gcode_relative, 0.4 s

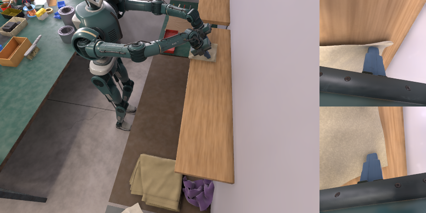R 733 -70 1169, 63 18 -76, 77 0 64, 0. L 732 45 1168, 64 -17 -75, 76 0 65, 0. Base. Camera 580 -946 1929, -9 52 -85, 98 17 0

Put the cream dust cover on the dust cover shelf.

T1 G91 G1 X6.5 Y0.1 Z0.1 A0.0 B0.0 C0.0 S1.4
T2 G91 G1 X7.1 Y0.4 Z1.0 A0.0 B0.0 C0.0 S2.3
